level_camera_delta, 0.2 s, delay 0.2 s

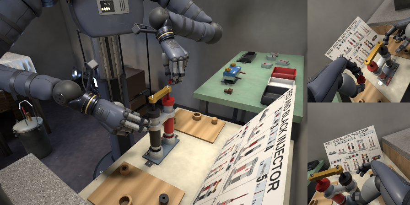R -55 299 452, 69 58 43, 53 0 -85, 51, tips 15 14 124, 24 80 125, 6 80 125, -10 40 66, -21 39 59. L 53 235 604, -1 100 -1, -49 0 87, 19, tips 15 -29 124, 23 -63 125, 6 -63 125, -10 -41 57, -22 -41 52. Base. Camera 475, -3 47 88, 100 6 0

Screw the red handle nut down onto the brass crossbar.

R506543505500500500499t500500500i500500500m500500500r500500500l500500500 L486455475500491499485t501487497i499507498m500506497r499498498l500499498
